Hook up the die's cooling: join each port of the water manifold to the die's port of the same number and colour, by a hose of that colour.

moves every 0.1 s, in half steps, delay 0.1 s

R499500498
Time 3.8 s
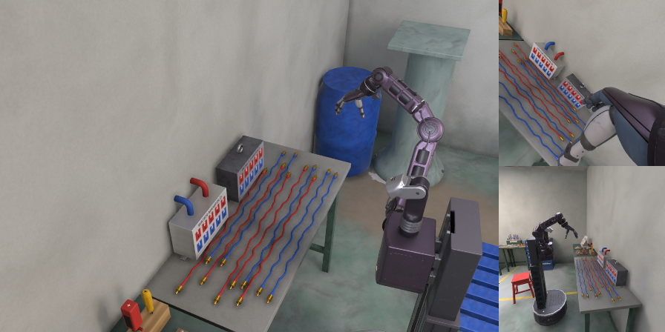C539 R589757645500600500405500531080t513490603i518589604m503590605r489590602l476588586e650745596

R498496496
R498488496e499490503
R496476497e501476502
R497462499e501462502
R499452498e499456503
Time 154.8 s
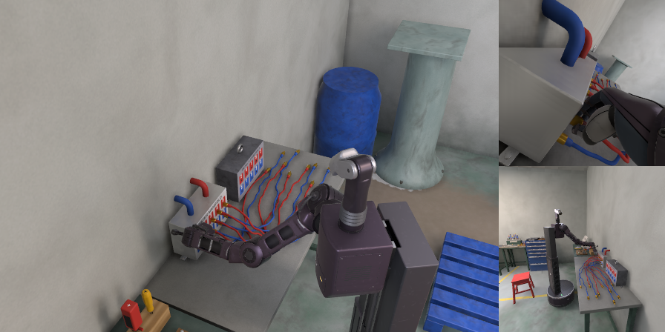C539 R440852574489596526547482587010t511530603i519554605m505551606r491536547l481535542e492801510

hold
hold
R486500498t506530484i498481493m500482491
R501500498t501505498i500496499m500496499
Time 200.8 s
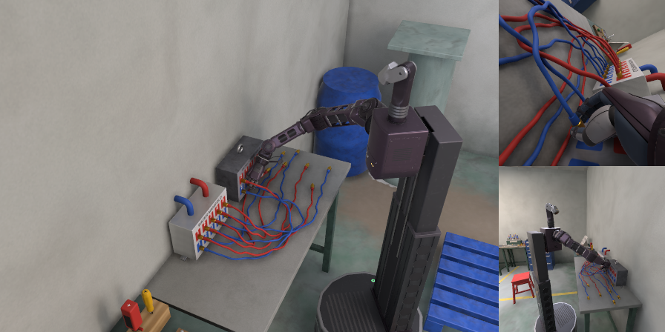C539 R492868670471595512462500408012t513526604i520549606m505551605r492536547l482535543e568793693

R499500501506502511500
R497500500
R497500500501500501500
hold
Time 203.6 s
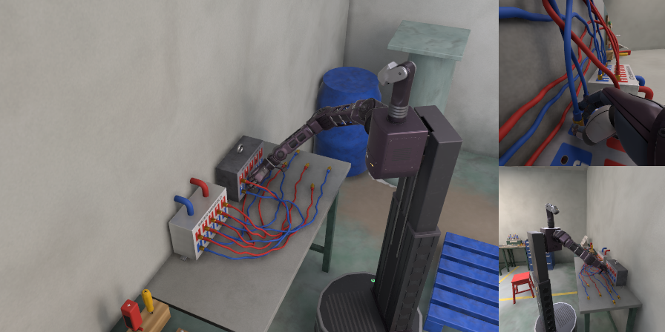C539 R490868673439575527462503408017t514529603i525557607m505560607r492536547l482535543e576795697

R538468500497510500500i496500498m500500498r500499503l500498504e558512523
R540474507493522499500t499497502i496497499m500497500r500499505l500499503e575540510
R536478517491534498500i497497499e579550497
R534482525490540499500i499498500m500497500r500499504l501500501
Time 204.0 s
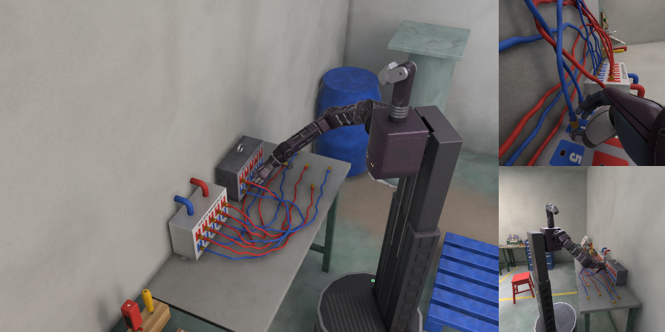C539 R497863674442576530454500411023t513522604i520558605m505559605r492534552l482533547e585797701

R532482530490542499500i500499501r500500502l500500501
R534486534489540500500l500500501
R536488538490540499500r500500501l500500501
R536490541490540499500l500500501
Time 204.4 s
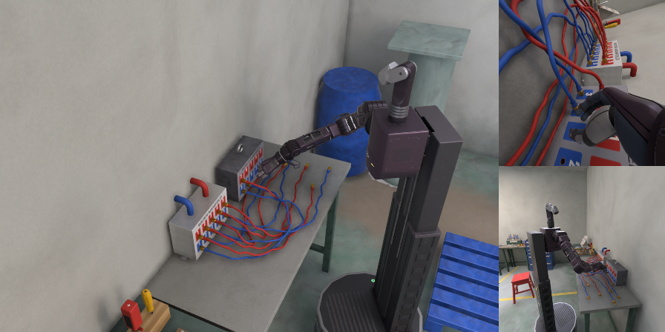C539 R504860680452579539432495427022t513522605i520557606m505557605r492534555l482533548e599806698

R536492541490538499500l500500502
R537494542489538498500
R537496545489538498500
R536498547489540498500
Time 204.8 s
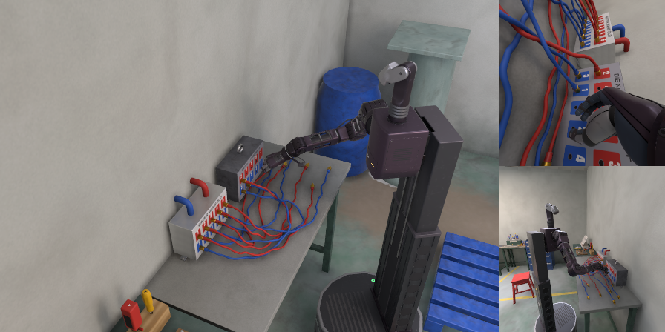C539 R511859689465583543415491448022t513522605i520557606m505557605r492534556l482533550e609811695

R535500548490540499500
R535502548490540499500
R533504547490538499500
R532506545490538499500
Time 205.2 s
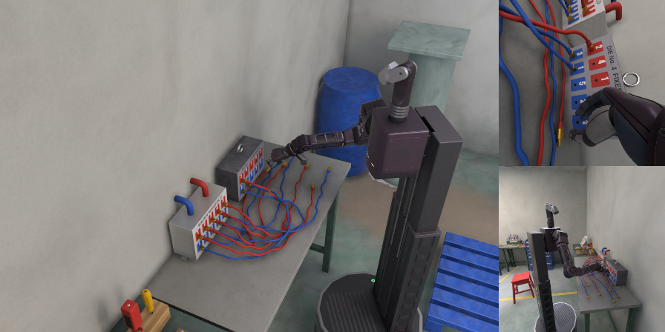C539 R519859699477587544404488473022t513522605i520557606m505557605r492534556l482533550e616814690

R530508544489538498500
R529508543489540498500
R527510541489540498500
R524512541490540499500
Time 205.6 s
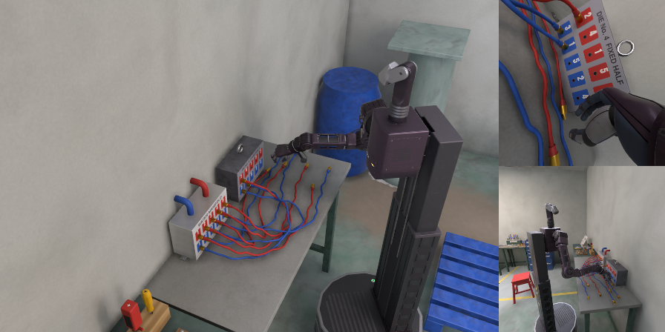C539 R525861708490590541401488500022t513522605i520557606m505557605r492534556l482533550e619818685

R520514537490538499500
R518514533490538499500
R515516530489538498500
R514518526489538498500
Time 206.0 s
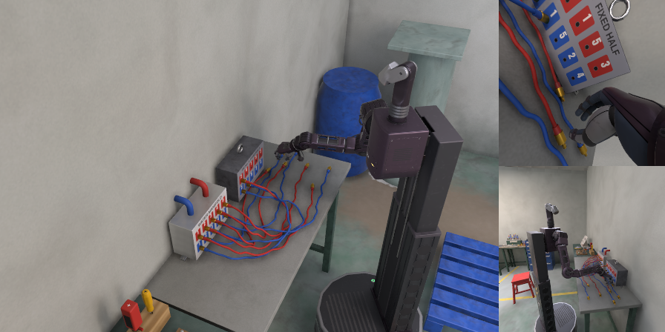C539 R530864715500593536404490527022t513522605i520557606m505557605r492534556l482533550e618821680

R509518519491534498500
R505518513494526497500
R503516506496516499500
hold
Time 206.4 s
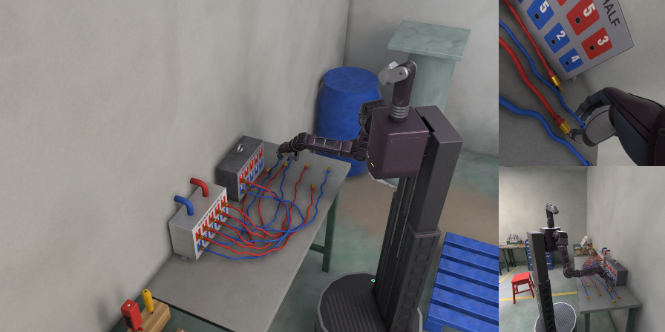C539 R532867719509595529412494546022t513522605i520557606m505557605r492534556l482533550e613824675

R501502499500502500500
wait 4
R499498499
hold
hold
hold
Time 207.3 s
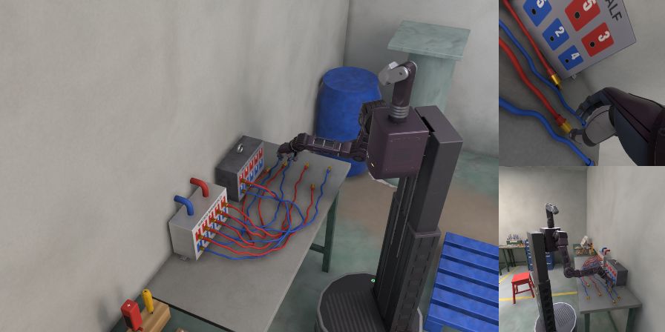C539 R532868719509595528412494548022t513522605i520557606m505557605r492534556l482533550e612824675

R494510492503500500500
R490520488504502498500
R493530490
R496530499
R502528504
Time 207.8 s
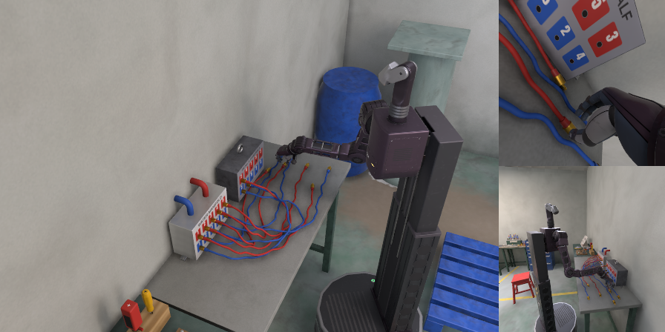C539 R531871718510595530413494549022t513522605i520557606m505557605r492534556l482533550e610825673

R502518504
R500510503
R493502502
R492500503
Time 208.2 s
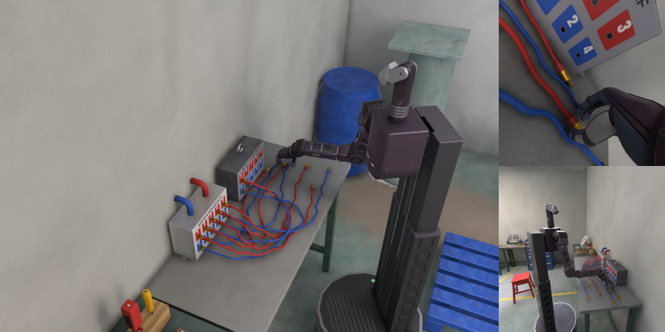C539 R531876719510595530413494549022t513522605i520557606m505557605r492534556l482533550e609826672

R492498503
hold
hold
R503500497
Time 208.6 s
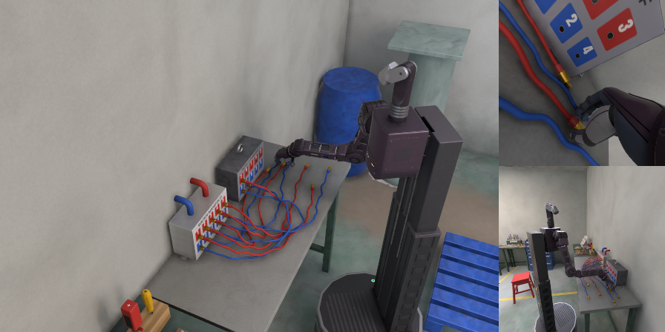C539 R529876720510595530413494549022t513522605i520557606m505557605r492534556l482533550e608825673

R504502496
R504504496
R501506499
hold
